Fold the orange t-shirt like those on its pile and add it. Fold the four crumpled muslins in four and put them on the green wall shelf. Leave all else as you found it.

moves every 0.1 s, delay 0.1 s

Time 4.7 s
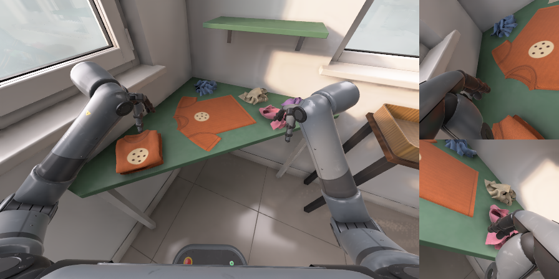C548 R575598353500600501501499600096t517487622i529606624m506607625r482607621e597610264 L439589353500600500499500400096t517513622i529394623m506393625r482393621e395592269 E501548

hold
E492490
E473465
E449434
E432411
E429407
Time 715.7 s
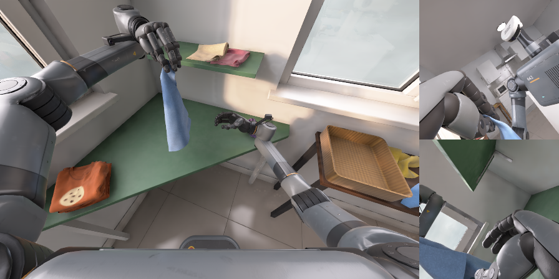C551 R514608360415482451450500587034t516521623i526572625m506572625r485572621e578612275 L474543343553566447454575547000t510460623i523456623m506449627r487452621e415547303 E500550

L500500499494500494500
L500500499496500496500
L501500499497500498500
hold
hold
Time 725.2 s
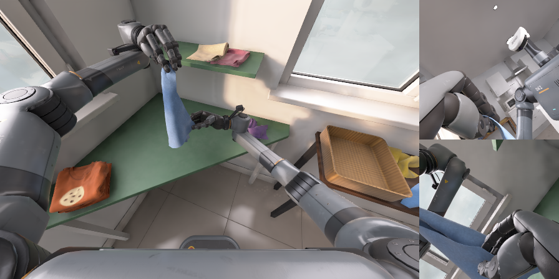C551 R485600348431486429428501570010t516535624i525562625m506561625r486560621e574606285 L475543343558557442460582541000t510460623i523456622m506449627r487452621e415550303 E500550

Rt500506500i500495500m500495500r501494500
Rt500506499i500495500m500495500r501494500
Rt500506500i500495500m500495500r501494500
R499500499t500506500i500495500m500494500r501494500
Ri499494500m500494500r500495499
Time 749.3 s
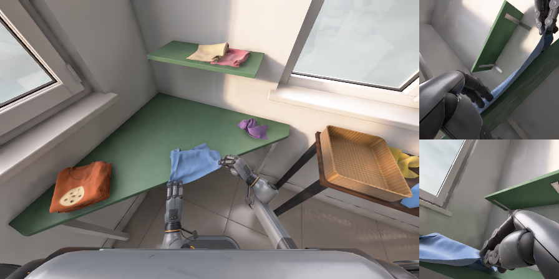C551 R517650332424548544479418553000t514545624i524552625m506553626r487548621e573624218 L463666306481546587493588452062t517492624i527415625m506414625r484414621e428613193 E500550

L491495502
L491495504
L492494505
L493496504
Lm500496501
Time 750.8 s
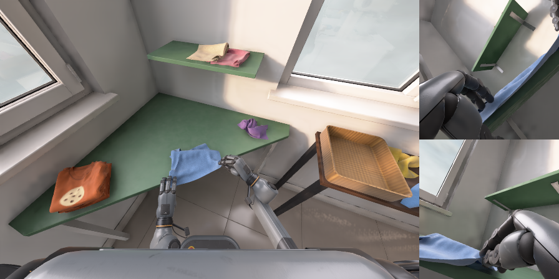C551 R517650332424548544479418553000t514545624i524552625m506553626r487548621e573624218 L458660309487547587494588452054t517489624i527418625m506418625r484419621e422610192 E500550

L498496505t500496500i500505500m500505500r500505500
L498496504t500496500i500505500m500505500r500505500
L498496504t500496500i499506500m500505500r500505500e497500502
L498496503t500496500i499506500m500505500r500505500e497499502
L498497502t500496500i499506500m500505500r500505500e498499500
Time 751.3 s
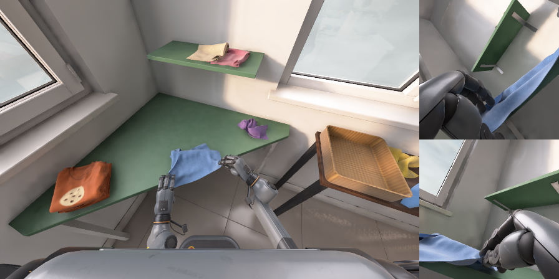C551 R517650332424548544479418553000t514545624i524552625m506553626r487548621e573624218 L457658312488547587494588452041t517483624i526425625m506426625r485427621e421610193 E500550

L498497500t500496500i499506500m500505500r500505500
L499496499t500496500i499506500m500505500r500505500
L500496499t500495500i499506500m500505500r500505500
L500497499t500495500i499507500m500505500r500504500
L500497498t500495500i499507500m500505500r500504500
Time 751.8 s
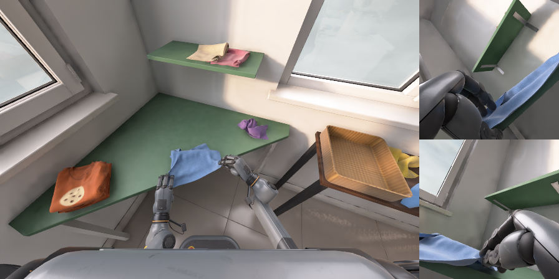C551 R517650332424548544479418553000t514545624i524552625m506553626r487548621e573624218 L456656312488547587494587452026t517477624i525435625m506433625r486434621e421609192 E500550

L500497498t500495500i499507500m500505500r500505500
L500497498t500495500i499507500m500506500
L500497498t500495500i499507500m500506500r500505500
L500498498t500494500i499507500m500506500r500505500
L500498498t500494500i499508499m500506500r500505500
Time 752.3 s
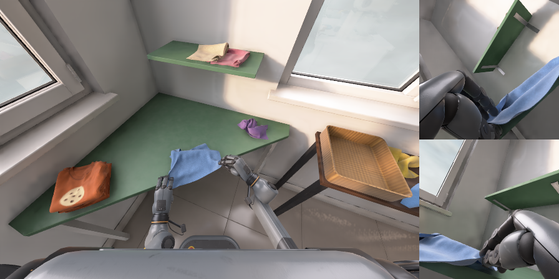C551 R517650332424548544479418553000t514545624i524552625m506553626r487548621e573624218 L456655311488547587493587452009t517469624i524445626m506442625r486441621e421608191 E500550

L499498499t500494500m500506500r500505500
L499498499t500494500m500506500r500505500
L500498499t500493499m500506499r500505500
L500498500t500492499r500505500
L500498500t501491498i500505499r500505500
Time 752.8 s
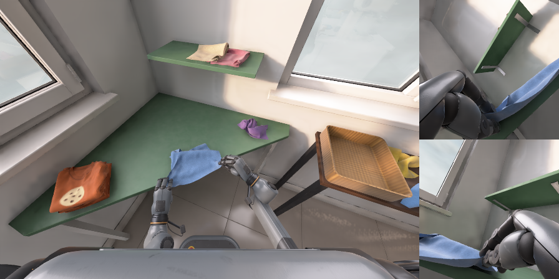C551 R517650332424548544479418553000t514545624i524552625m506553626r487548621e573624218 L456654310488547587493587452000t517464625i524451625m506451625r487448621e420607190 E500550

L500498500t502481493i499511496m500504498
Lt504471487i499517492m500508496
Lt504469485i498519491m500508495
Lt504470486
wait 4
R500496501500501500500 L499495502499500500500
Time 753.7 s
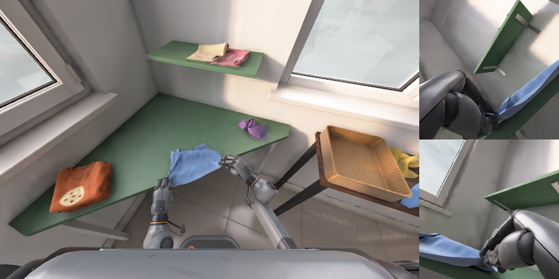C551 R517650332424548544479418553000t514545624i524552625m506553626r487548621e573624218 L456653310488547587493587452000t516461624i524451624m506452624r487453621e420607190 E500550

R500491503500502500500e497500497 L499490504498501500500
R500485504500503500500e498500497 L498483506498502499500
R499481506499503499500e501499497 L497478508497502499500
R498477507499503499500 L496473512496503499500
R499474507499504500500 L496470514496504498500
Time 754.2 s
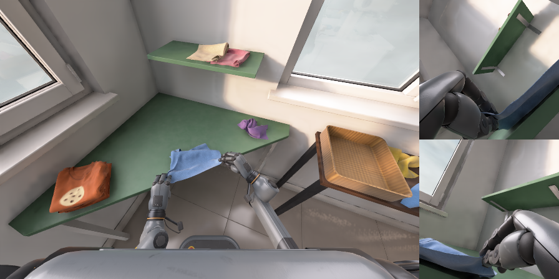C551 R517643335426549546480419555000t514545624i524552625m506553626r487548621e574624217 L455645313491551586493585448000t516461624i524451624m506452624r487453621e422605186 E500550

R499473507499505500500 L495470515496504498500e519499489
R498473506499505500500 L495472514495504499500e534503488
R498479504500504500500 L496479511496503499500e531504492
R499486502500503500500 L498481509499503499500e501502502
R499489501500502500500 L498484508499503499500e463497513
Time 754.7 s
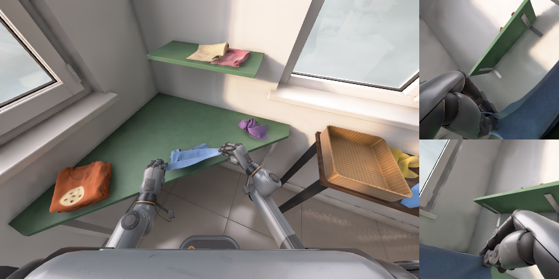C551 R516631338430550551484420558000t515545624i524552625m506553626r487548621e576623217 L453632320498557582492581443000t516461624i524451624m506452624r487453621e432606182 E500550

R498488502500502500500 L497487507e454495516
R498487502499503500500 L496488508498502499500e465497516
R499482502499504501500 L497482512497503499500e469498519
R499478501498504501500 L496477515496504499500e464495525
R497476502498504501500 L494474518496505499500e456489532
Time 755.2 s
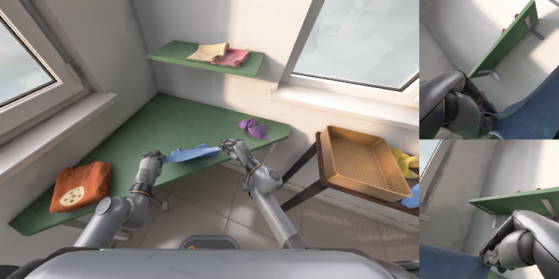C551 R515623339433551554488421560000t515545624i524553625m506553626r487548621e580622217 L452623325503560580489580440000t516461624i524451624m506452624r487453621e411603192 E500550

R496475502498505500500 L493474520497506498500
R496474502498506500500 L493474521497506498500e446469545
R497473502498506501500 L493474522496506499500e441450554
R497474502498505501500 L493474522496506499500e445430560
R496475501497506501500e535483529 L493474523497506499500e457417560
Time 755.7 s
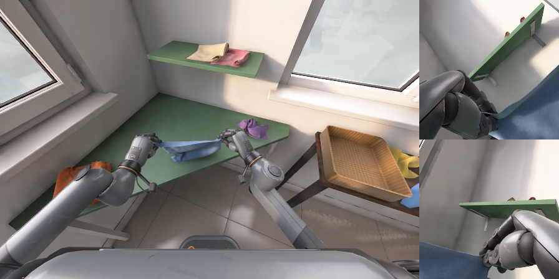C551 R514609340438553558494423564000t515545624i524553625m506553626r487548621e594617226 L449609336513565575484576436000t516461624i524451624m506452624r487453621e382582218 E500550

R495475500497507501500 L495474524497506500500e474411557
R496477500498506501500 L496476523497506500500e491419546
R496481500498505501500e509493519 L496479520497506500500e501436532
R496484499498505501500e505496516 L497483516497505500500e505454522
R496486499499505501500e501500514 L498486514497505500500e506466516
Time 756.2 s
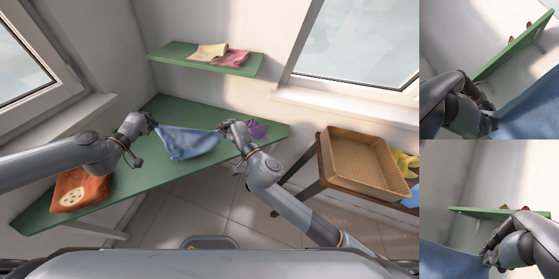C551 R512597340443554562503426567000t515545624i524553625m506552626r487548621e603612238 L447597348522569569477572434000t516461624i524451624m506452624r487453621e376544240 E500550

R496487498499505500500e497502511 L499487513498505500500e506475512
R496490498499504500500e495503508 L500489511498504500500e504483509
R496491497500504500500e494503506 L500490510498504500500e503487508
R496491496500504501500 L500491510498504500500e503490507
R496491496499504501500 L500490510499504500500e503491507
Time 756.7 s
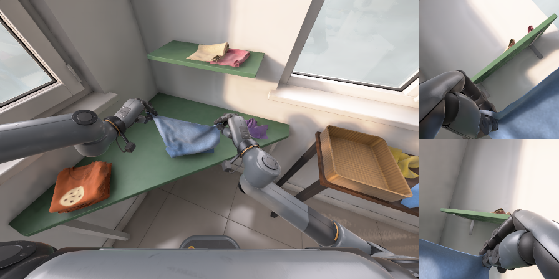C551 R510591339448554566509427568000t515545624i524553625m506552626r487548621e601613242 L447591354527572563472569433000t516461624i524451624m506452624r487453621e378534245 E500550

R496492497499504500500 L501490510499504500500e503492507
R495490497500505500500 L501489512498505501500e503492508
R493489495500506501500 L500488514497506501500e504492509
R491487493500507501500 L500487516497507501500e504491511
R490487492500508501500 L501486517497508501500e504492512
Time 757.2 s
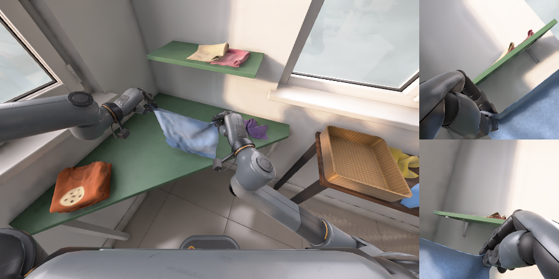C551 R507586337454554570517428567000t515545624i524553625m506552626r487548621e594617246 L447585361533575558466567434000t516461624i524451624m506452624r487453621e380530250 E500550

R488486490500510501500 L501486519497510501500
R484487487500512501500 L502485522496512501500
R481490486500513501500 L502490522496513501500e502512521
R481496487500514501500 L503495519497513501500e501519521
R480499487501514502500 L503500515497513501500e501521519
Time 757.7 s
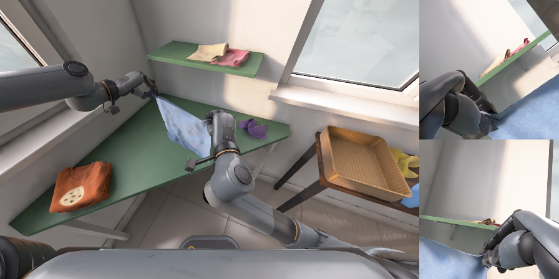C551 R499579331468553579532428562000t515545624i524553625m506552626r487548621e573624251 L448579371542579545451561438000t515461624i524452624m506451624r487453621e381533260 E500550

R480500486502513502500 L506498513498513501500e503520520
R479501486502513502500 L509499511498513501500e505520521
R478501486502514502500 L511499511498513501500e508519524
R479500487501513501500 L510500509499512501500e508518521
R480500488501511501500e470495508 L509500506499510501500e507517517
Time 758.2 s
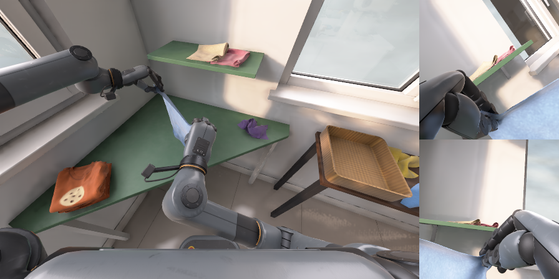C551 R488579323488549586549427548000t515545624i524553625m506552626r487548621e552625252 L453578377550581530436558450000t515461623i524452624m506451624r487453621e384543272 E500550

R484500490501509501500e479493512 L508500503500508501500e506514513
R489500493501506501500e486495511 L507500501500506500500e505510509
R495500496501503501500e493497506 L504499501500503500500e503505505
hold
hold
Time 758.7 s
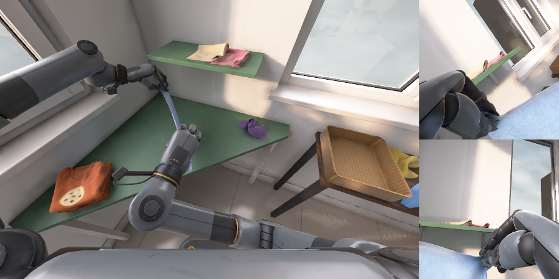C551 R482579320498547588556427540000t515545624i524553625m506552626r487548621e545623256 L456579378552582523430557457000t515461623i524452624m506451624r487453621e386548276 E500550

hold
hold
hold
hold
hold
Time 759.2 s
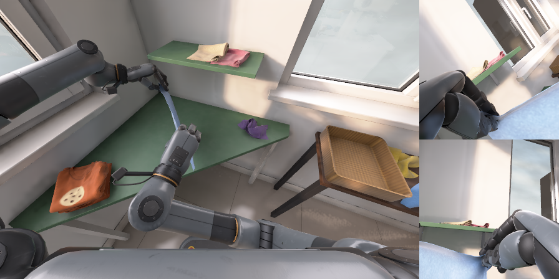C551 R482579320497547588555427540000t515545624i524553625m506552626r487548621e545623256 L456579378552582524430557457000t515461623i524452624m506451624r487453621e386548276 E500550

hold
hold
hold
hold
hold
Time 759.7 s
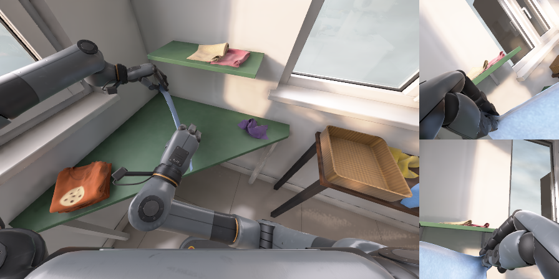C551 R482579320497547588555427540000t515545624i524553625m506552626r487548621e545623256 L456579378552582524430557457000t515461623i524452624m506451624r487453621e386548276 E500550

hold
hold
hold
hold
hold
hold
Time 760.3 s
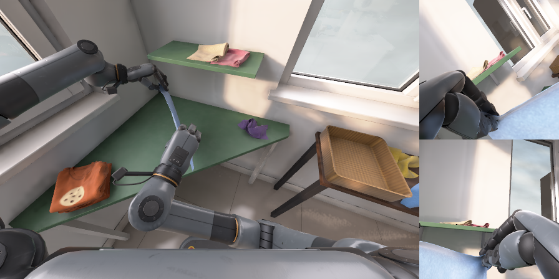C551 R482579320497547588555427540000t515545624i524553625m506552626r487548621e545623256 L456579378552582524430557457000t515461623i524452624m506451624r487453621e386548276 E500550

hold
hold
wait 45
R501502499e502500504 L501504500
R502506499e506500506 L502508499
R503510499e509501502 L504513499501500501500e499512499
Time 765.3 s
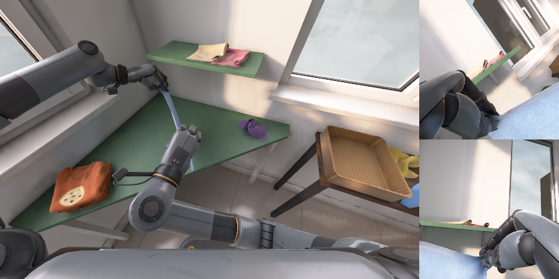C551 R483580320497547588555427540000t515545624i524553625m506552626r487548621e547623257 L456580378552582524430557457000t515460623i524452624m506451624r487453621e386549276 E500550

R504514499e510502498 L506517500502500501500e499518499
R506517498e513503495 L507521500502499500500e500519500
R508518499 L508521500
R509518500 L509520500
R511518501 L512520501
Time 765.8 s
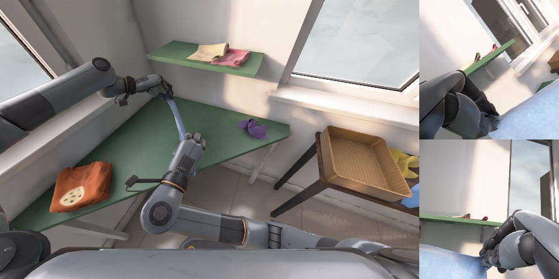C551 R486589319497547588555427540000t515545624i524553625m506552626r487548621e554624255 L460591378552582526430558458000t515460623i524452624m506451624r487453621e387557276 E500550

R513517502499500499500 L513519503500499500500
R514517503499500498500 L514517504
R515516505500500498500 L516516505500499500500
R517516506500500497500 L518516506500499500500
R519516507499500497500 L519516508500499499500
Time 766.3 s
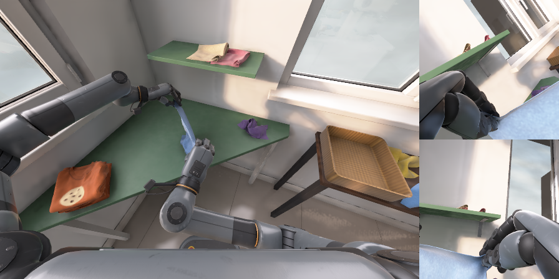C551 R494599322499548588553426541000t515545624i524553625m506552626r487548621e565625253 L468601381552582526431558456000t515460623i524452624m506451624r487453621e390562281 E500550

R519515508499500497500 L519515509500498499500
R519515508499500497500 L519516508500498499500
R520515508500500497500e524495500 L520515508500498499500e512507512
R520515508500500497500 L520515509500498499500e513507512
R520515508499500497500 L520514509500499499500e514508512
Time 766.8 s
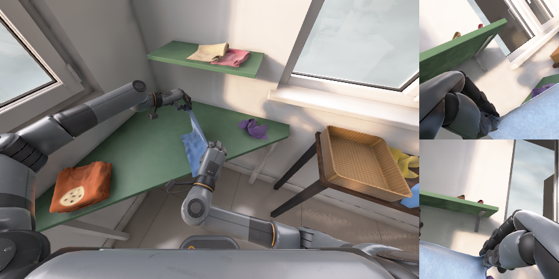C551 R505607327501549587548423542000t515545624i524553625m506552626r487548621e577623252 L479609386553581527434559454000t515460623i524452624m506451624r487453621e397567287 E500550

R519515508499500497500 L519514508500499499500e514508511
R518514507500500497500 L518514508500498498500
R518514507500500497500 L517514507
R518515507500499497500 L518515507499498499500
R518515507 L519514508499498499500
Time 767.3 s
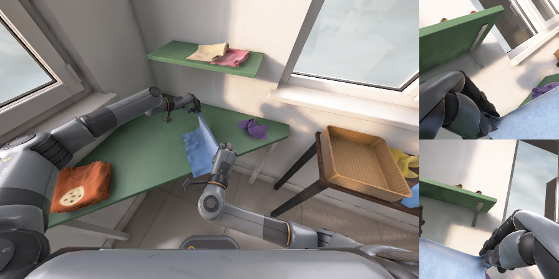C551 R515615331503549587544421543000t515545624i524553625m506552626r487548621e587620250 L489617390554579528436560452000t515461623i524452624m506451624r487453621e405572292 E500550

R518515507499500498500 L519514508500498499500
R518514507499500497500 L518513507500498498500
R517514507500500497500 L517513507
R517513507500500497500 L517513508499498499500
R518514507500500497500 L519514508499498498500
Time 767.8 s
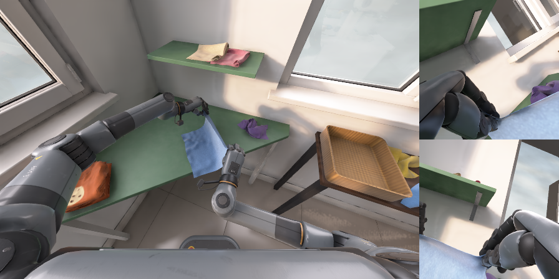C551 R524623335505550587540419544000t515545624i524553625m506552626r487548621e595616248 L498624394555578528439561449000t515461623i524452624m506451624r487453621e415578297 E500550

R519514507500500498500e514491501 L519513508500498498500
R519513507500500498500 L518513507500498498500
R516512507500499497500 L517511507500498499500
R514511506 L514510506499498499500
R511507504500500499500 L511506505
